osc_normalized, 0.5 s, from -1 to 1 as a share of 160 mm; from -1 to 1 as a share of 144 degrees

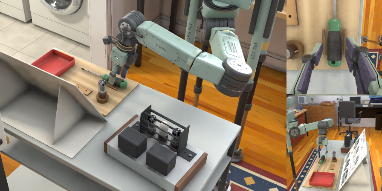R 536 -255 52, -3 -24 -97, -100 9 0, 46. Base. Camera 1631 356 1037, -69 -32 -65, -45 89 4

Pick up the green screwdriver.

[0.002, -0.002, -0.085, 0.000, 0.000, 0.000, 0.69, 0.000, 0.000, 0.000]
